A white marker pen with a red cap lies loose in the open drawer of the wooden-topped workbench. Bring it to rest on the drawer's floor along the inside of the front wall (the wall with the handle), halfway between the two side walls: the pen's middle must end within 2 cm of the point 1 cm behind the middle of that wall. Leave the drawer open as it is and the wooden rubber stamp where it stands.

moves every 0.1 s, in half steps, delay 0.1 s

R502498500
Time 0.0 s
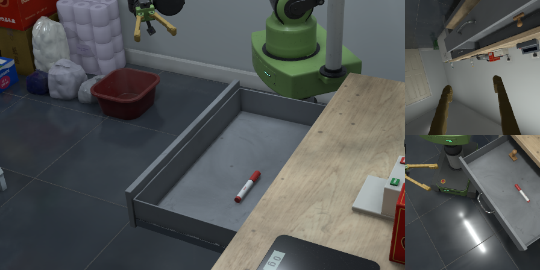C533 R456704699526507404596499526096e523596770

R506500491501500504500
R511506474501500513500
R521512447504500528500
R527520422506500543489
R538526402509498558500
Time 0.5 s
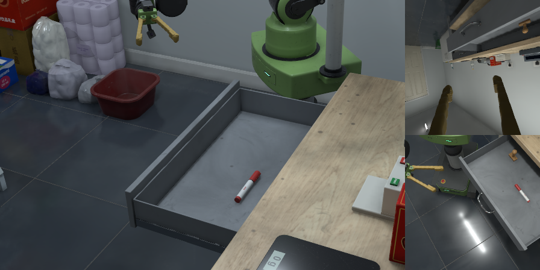C533 R459706691525512404596512527095e525595768

R541532391512496571484
R544536389514492578500
R545536390516486584487
R545538394520482585500
R546538398522478586487
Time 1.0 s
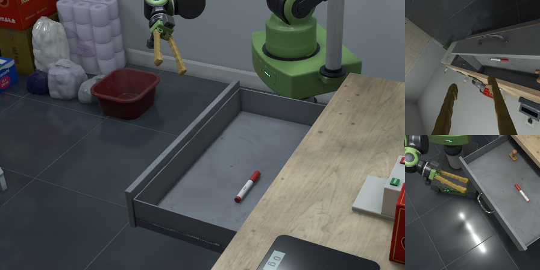C533 R468715665518535408572559536072e539591760

R547540402523472584500
R548542405523466582488
R549544407526462578500
R553548410531458576487
R558552413532454572500
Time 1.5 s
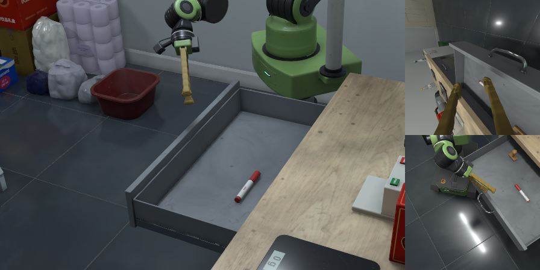C533 R481728637504565424497576565049e550590755

R565556413535450568493
R569560418534448562500
R574564425536446556500
R580568435536448548500
R586570445533452541500
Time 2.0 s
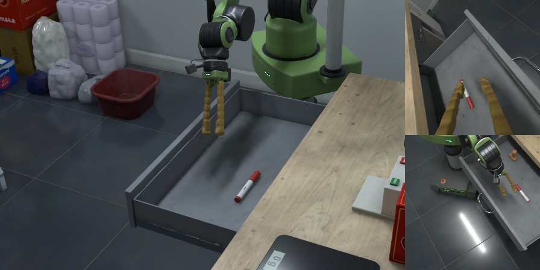C533 R498744616491584447431533565040e551593739

R587570455527462531500
R584568467518474519500
R571556478510486509500
R552540490
R532520497502498499500
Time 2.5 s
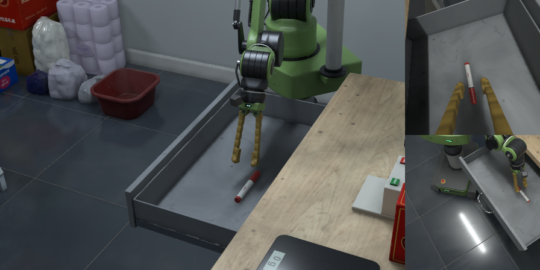C533 R517761606484590459413506549040e555601718

R515506499
hold
R502498500
hold
hold
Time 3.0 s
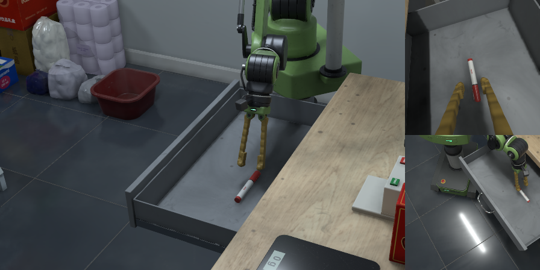C533 R520763606485590460413507548040e556602715

hold
R504498501
hold
hold
R502500500
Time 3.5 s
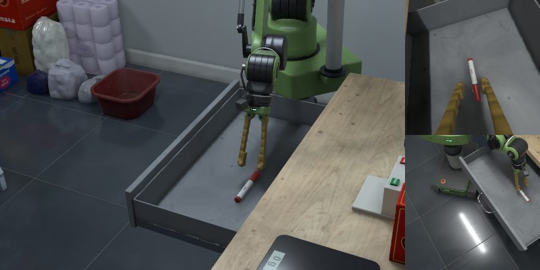C533 R520763606485590460413507548040e556602715

R499512496
R495528488500500500491
R490544481
R491550479
R492542482
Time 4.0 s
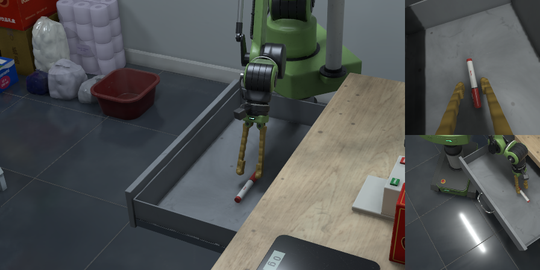C533 R519768604485590460413507548039e554606710

R495530486
R499514496
hold
hold
R502496500500500502469
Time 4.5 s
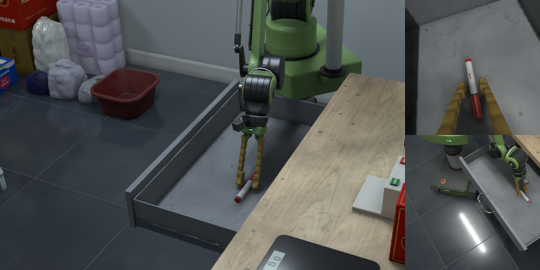C533 R517775601485590460413507548031e552610703

hold
hold
hold
hold
hold
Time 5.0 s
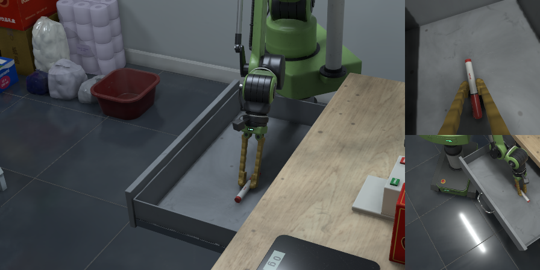C533 R517775601484590460413506548016e552610703

hold
hold
hold
R499488506
R493474513
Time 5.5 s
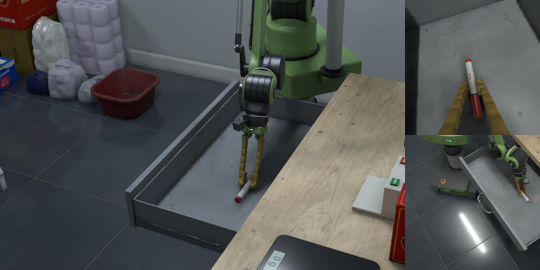C533 R517775601484590460413506548015e552610703

R478464530
R462464544501500504500
R448472561502500507500
R439484572504500509500
R434496577506500510500
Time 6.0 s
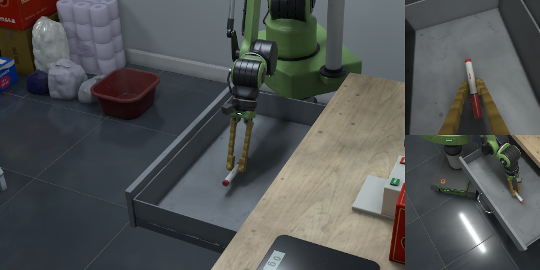C533 R510768610483590460412504548015e550604713

R434504577506500510500
R440512570504500507500
R448514559503500505500
R462512544503500505500
R474508529
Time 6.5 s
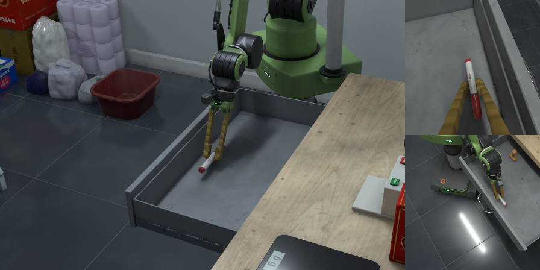C533 R493770630478590463412498547015e544602719

R490504516
hold
R502498500
hold
R500500500
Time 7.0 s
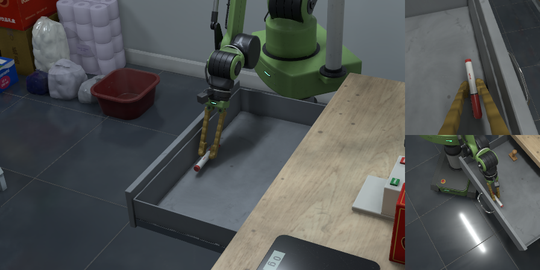C533 R490771633477590464412496547015e542603720

R500506500
R498514500500502500500
R496516499
R498514500
R500516502
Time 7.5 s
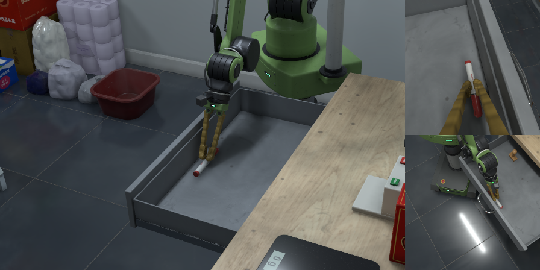C533 R489772633476590464412496548000e541604718

R499520496500500498517
hold
hold
R501518496
R503510495500500500500
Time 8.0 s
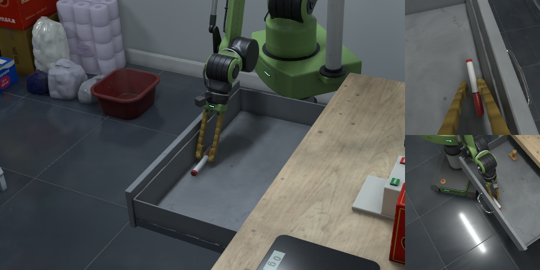C533 R489774633477590464412497548023e540604717

hold
hold
R504486501
R506472501
R513470497
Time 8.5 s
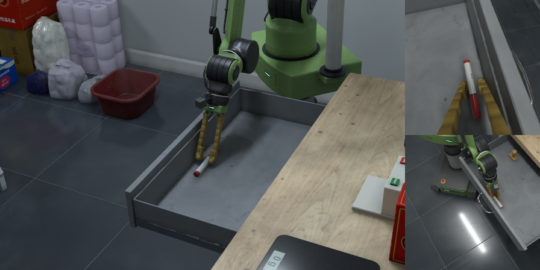C533 R489774633477590464412497548023e540605716

R523476489
R536488480
R545498478
R540516481
R528526488
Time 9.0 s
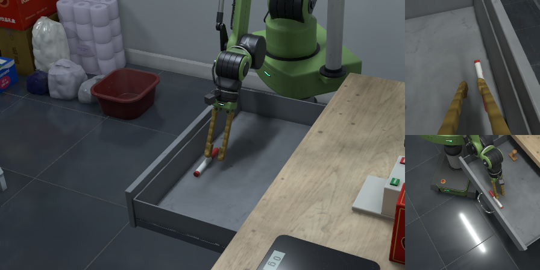C533 R496770629477590464412496548023e545602719

R507526498
R490516506
R478506513
R471502516
R476498515
